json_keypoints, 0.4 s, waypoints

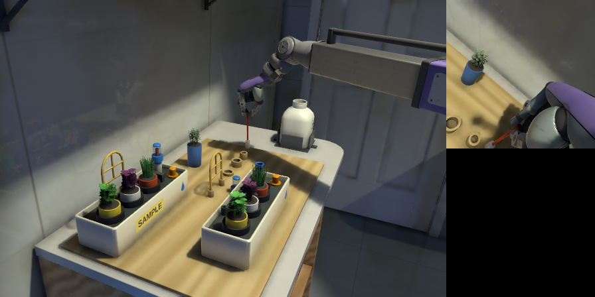R 881 -121 150, 0 0 -100, 96 29 0, 0, tips 14 41 121, 24 57 122, 6 53 122, -8 30 72, -17 31 64. Camera 230 766 519, 59 -70 -41, -75 -66 3
{"arm": {"points": [880.6, -120.8, 269.8, 871.3, -124.0, 149.8, 890.5, -118.3, 149.8], "thumb": [14.4, 40.5, 121.1], "index": [23.8, 56.6, 121.6], "middle": [6.2, 52.7, 121.6], "ring": [-8.2, 29.7, 72.3], "little": [-17.1, 30.7, 63.6]}}

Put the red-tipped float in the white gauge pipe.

{"arm": {"points": [865.4, -104.9, 344.7, 855.7, -108.2, 224.7, 875.3, -102.3, 224.7], "thumb": [16.5, 44.9, 120.0], "index": [22.9, 52.9, 120.7], "middle": [6.2, 52.4, 121.0], "ring": [-8.1, 29.0, 68.1], "little": [-16.3, 30.7, 62.5]}}
